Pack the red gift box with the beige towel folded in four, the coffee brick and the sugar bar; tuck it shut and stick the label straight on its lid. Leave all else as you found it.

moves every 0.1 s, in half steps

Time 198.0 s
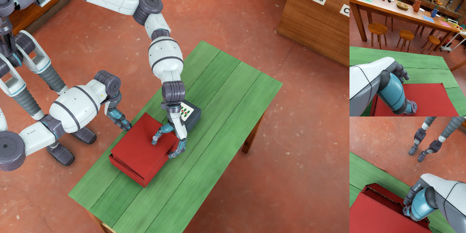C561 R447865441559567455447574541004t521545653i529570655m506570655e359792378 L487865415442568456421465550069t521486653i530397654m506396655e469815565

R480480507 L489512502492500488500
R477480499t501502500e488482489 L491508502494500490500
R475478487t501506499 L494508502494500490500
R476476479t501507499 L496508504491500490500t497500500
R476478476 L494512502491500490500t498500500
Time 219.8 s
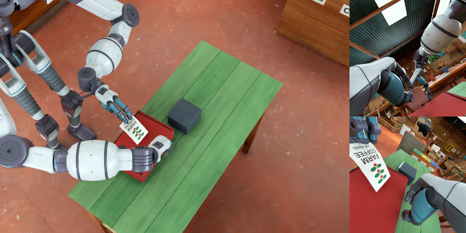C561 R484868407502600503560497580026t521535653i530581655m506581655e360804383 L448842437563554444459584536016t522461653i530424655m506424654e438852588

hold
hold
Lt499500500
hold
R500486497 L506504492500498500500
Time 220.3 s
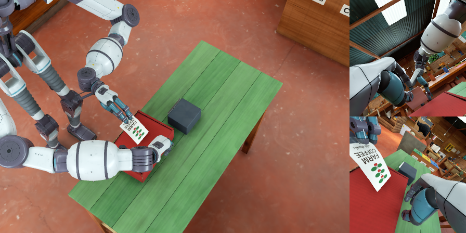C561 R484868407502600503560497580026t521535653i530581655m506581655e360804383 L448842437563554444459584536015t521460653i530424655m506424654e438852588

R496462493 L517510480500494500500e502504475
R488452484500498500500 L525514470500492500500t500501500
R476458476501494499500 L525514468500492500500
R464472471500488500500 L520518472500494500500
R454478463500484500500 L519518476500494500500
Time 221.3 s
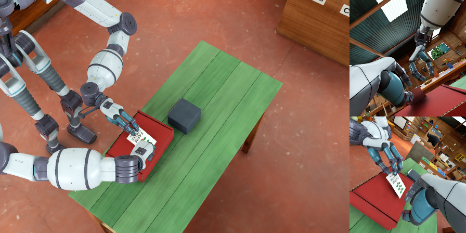C561 R468854395502600504545496589026t521535653i530581655m506581655e349798374 L454853429567554449456584532016t521461653i530424655m506424654e435857578

R503500500499500501500 L491526508
L488526508
L487526506
L488524505
L488524505t500499500e496502504
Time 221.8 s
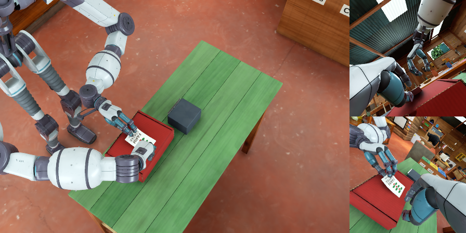C561 R468854395501600503545497589026t521535653i530581655m506581655e349797375 L451860431567554449456584532016t521461653i530424655m506424654e431859581

L493518504
L500508503
hold
hold
Lt500501500
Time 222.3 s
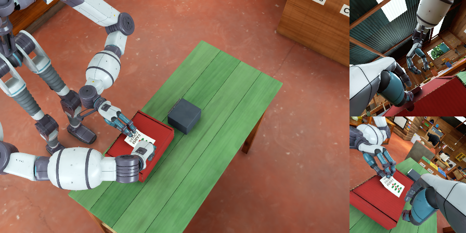C561 R469854395501600503545497589026t521535653i530581655m506581655e349797375 L451862431567554449456584532015t522460653i530424655m506424654e431859581

hold
hold
R500502500
Lt499500500
hold
hold
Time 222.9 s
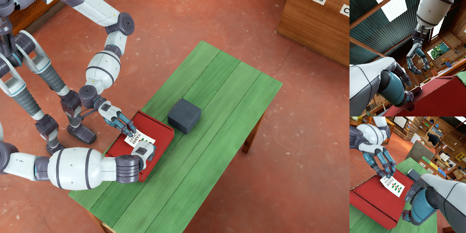C561 R469854395501600503545497589026t521535653i530581655m506581655e349797375 L451862431567554449456584532016t522461653i530424655m506424654e431859581

R501506528 Lt498500499
R504514555
R507520568
R507518566 Lt499501500
R507518566e507510507
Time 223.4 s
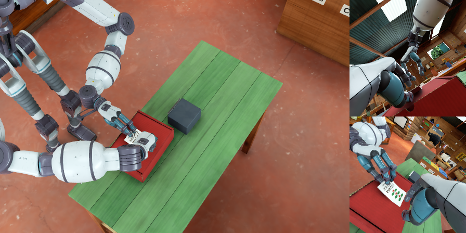C561 R470857408501600503545497589026t521535653i530581655m506581655e350801376 L451862431567554449456584532016t521460652i530424655m506424654e431859581

R506518561e507508507
R504520544 Lt499501501
R503522527
R501524513 Lt499500501
R500524506
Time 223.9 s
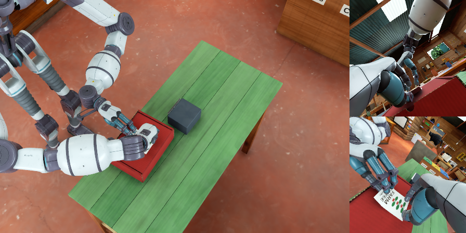C561 R471863418501600503545497589026t521535653i530581655m506581655e352804378 L451862431567554449456584532017t521462654i530424655m506424654e431859581

R500526503
R501524501
R500514500
R497510503
R493510504 Lt500499499
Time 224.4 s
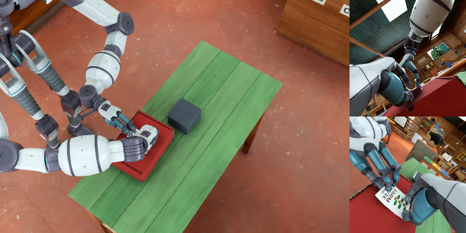C561 R471866419501600502545497589026t521535653i530581655m506581655e352806379 L451862431567554449456584532016t521461654i530424655m506424654e431859581

R487510506
R482510510t502500501
R481510512
R481510512t504499501
R481510512t505499501e482502492 Lt501500500
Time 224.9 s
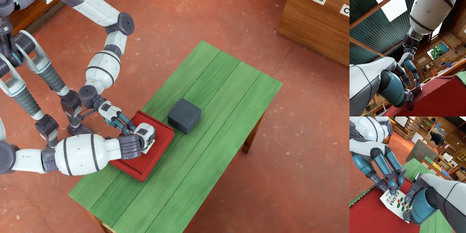C561 R467866421502600502545498589025t518536653i530581655m506581655e349806378 L451862431567554449456584532016t521460653i530424655m506424654e431859581

R480510510t506499501
R480510510503500500500
R485512508t506498501
R488514505t505498500
R493516504t505498500
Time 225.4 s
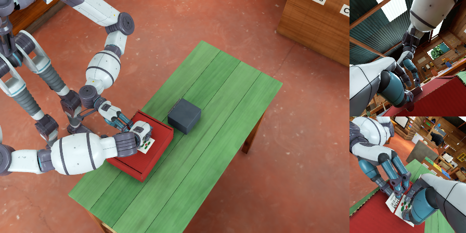C561 R464866423502600502545497589025t521536653i530581655m506581655e346806376 L451862431567554449457584532016t521461653i530424655m506424654e431859581

R496518501
hold
hold
L501498499505500506500
L501498499511500512500
